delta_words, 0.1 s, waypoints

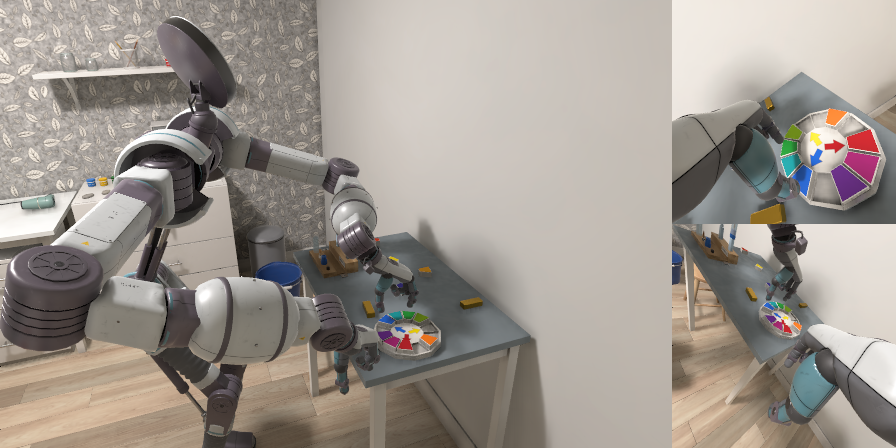R 28 725 789, 0 100 0, 66 0 75, 46, tips 21 12 153, 22 103 155, 9 54 93. L 157 754 1109, 0 100 1, -96 0 -27, 46, tips 21 -12 153, 22 -103 155, 9 -54 92. Base. Camera 828, -1 40 92, 100 3 0

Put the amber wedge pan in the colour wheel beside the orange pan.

R down 1 away 1 open 1t500500500i500500500m500500500 L right 70 away 150 cw 5 open 1t500500500i500500500m500500501 B500500500
